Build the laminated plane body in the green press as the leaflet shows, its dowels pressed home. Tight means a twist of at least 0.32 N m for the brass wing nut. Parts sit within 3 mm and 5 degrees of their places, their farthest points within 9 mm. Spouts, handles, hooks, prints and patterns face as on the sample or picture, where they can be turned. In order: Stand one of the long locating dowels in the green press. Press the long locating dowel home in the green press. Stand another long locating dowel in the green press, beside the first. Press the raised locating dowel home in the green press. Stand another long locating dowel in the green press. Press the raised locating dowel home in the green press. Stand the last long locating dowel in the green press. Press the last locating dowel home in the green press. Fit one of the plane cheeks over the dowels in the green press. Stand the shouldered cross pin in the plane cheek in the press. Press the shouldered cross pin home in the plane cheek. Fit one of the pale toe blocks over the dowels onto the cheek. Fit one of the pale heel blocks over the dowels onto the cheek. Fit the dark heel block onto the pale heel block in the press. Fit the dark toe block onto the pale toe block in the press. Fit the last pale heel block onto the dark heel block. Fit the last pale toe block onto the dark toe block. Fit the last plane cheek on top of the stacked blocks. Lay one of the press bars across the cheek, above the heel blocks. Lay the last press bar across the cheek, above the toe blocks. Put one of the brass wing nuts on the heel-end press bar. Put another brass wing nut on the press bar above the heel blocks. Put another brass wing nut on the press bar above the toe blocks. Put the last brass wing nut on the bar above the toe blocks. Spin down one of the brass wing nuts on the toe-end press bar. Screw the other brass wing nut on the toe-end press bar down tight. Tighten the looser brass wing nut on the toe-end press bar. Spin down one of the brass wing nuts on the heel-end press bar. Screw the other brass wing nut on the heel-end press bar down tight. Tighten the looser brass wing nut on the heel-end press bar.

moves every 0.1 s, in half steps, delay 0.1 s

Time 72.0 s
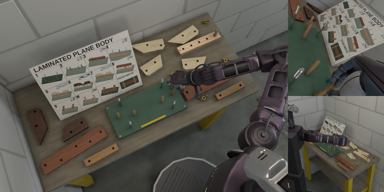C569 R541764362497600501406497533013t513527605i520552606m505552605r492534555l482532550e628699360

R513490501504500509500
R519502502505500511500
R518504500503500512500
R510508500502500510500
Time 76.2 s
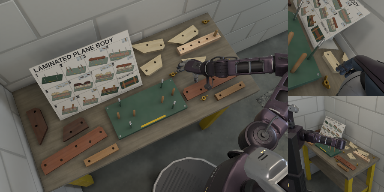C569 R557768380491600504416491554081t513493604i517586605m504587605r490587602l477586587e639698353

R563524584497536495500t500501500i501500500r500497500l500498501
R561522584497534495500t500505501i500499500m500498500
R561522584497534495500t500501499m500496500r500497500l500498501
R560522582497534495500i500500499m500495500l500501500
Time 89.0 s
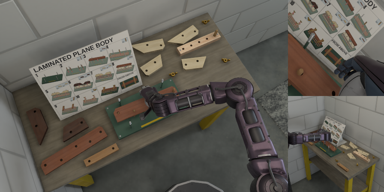C569 R510768348500600500456500590065t513500605i517578606m503578605r490578602l477577591e586705332

R499478496
R494482493t500502500r500498500l500501500
R481490488t500509500i500497500m500498499
R460496479t500505500i500496500m500495500r500496500l500497501e457498494
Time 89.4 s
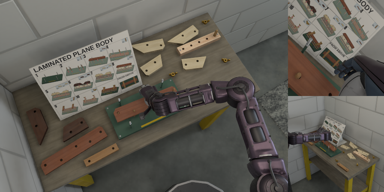C569 R509764347500600500456500590064t513501604i517578606m503578605r490578602l477578591e586704332

R441500469500502500500r500496500e438500488
R430498463t500503500i500496500m500495500r500496500l500495501e426502482
R425498460i500496500m500496500r500496500l500496500
R425498460t500504500m500495500r500496500l500495500
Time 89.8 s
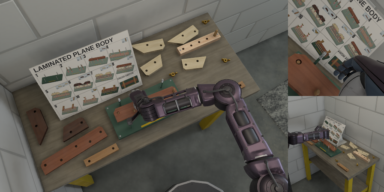C569 R497764341500600500456500590053t513507605i517573606m503572605r490573602l477574592e575704330

R429500461t500504500i500496500m500495500r500495500l500496500e425492470
R438500465500502500500t500504500i500496500m500495500r500495500l500496500e435488470
R453496474i500496500r500496500e449492475
R471498480t500502500i500499500m500499500
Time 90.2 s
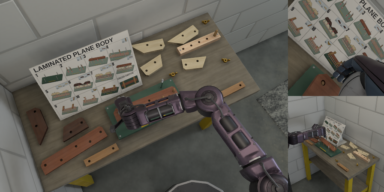C569 R483764334501600500457500590043t513512605i517568606m504567605r490568602l477569592e560703324

R488498491t500509499i500496499m500497499
Rt500502500i500498500m500499500
Rt500499500
Rt500498500i500499500m500499500r500498500l500498500
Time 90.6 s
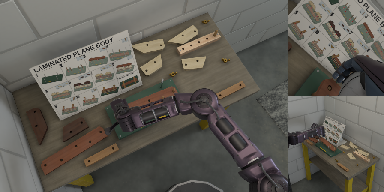C569 R480764333500600500457500590037t513516604i517565605m504565605r490566602l477568592e556703322

Rm500499500
R500506498
R500522498
R501540498
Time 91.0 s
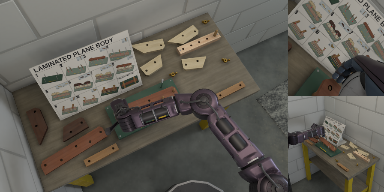C569 R480765333500600500457500590036t513515604i517564605m504564605r490565602l477566592e556703322

R501554496
R503572495
R502580500t500506500i500497500m500499500
R500578500t501512499i500494500m500497500
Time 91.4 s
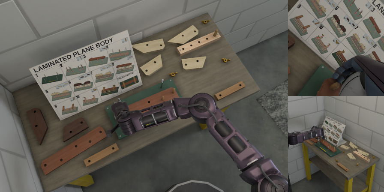C569 R480773332499600500457499590037t513515604i517564605m504564605r490565602l477566592e555708320

R502566500t501518497i500491499m500496499
R501554498t501515497i500492499e493522487
R503538497t500508499i500495500m500499500
Rt500498501i500499500m500501501
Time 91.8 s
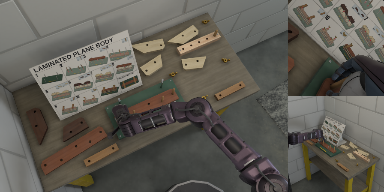C569 R480782333499600500457499590020t513527602i517560604m504560604r490565602l477566592e553714318

Rt500494502i500501501m500502501
R503520497t500492502i500502501
R503518497t499491502m500503501
R503506497t499490502i500503501
R503486497t499489502i500504501
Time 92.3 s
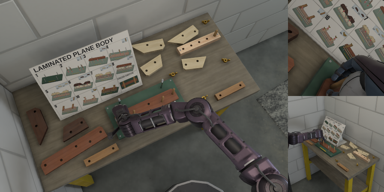C569 R480782333499600501457499590023t513525603i518560605m504561605r490565602l477566592e553713318

R501456498t499487502i500506501m500505501r500502500l500503500
R500424498i500505500m500504500
R501410496r500502500e512450516
R503414495e511450514
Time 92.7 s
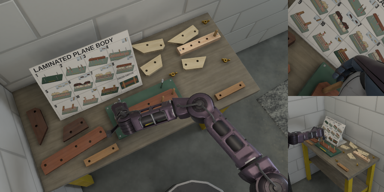C569 R480773333500600500457500590040t512513605i518565606m504566605r490566602l477568592e555709320

R501434498e506458509
R500454498e501464504
R500476498e502472501
hold
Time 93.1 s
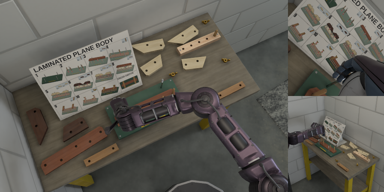C569 R480760333500600500457500590041t512512605i518566605m504566605r490567602l477569592e556699322

hold
R500498498
hold
Ri500501500
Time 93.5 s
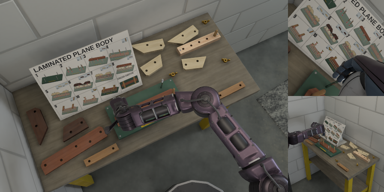C569 R480760333500600500457500590041t512512605i518566605m504566605r490567602l477569592e556699322

Rt500496500i500506501m500503500r500498499
Rt500488500i501513501m500510501r500484492l502490499
Rt500481499i502518500m501517501r501471477l505472490
Rt501481498i502517498m502520500r502472462l506465472
Rr502483462l503475463
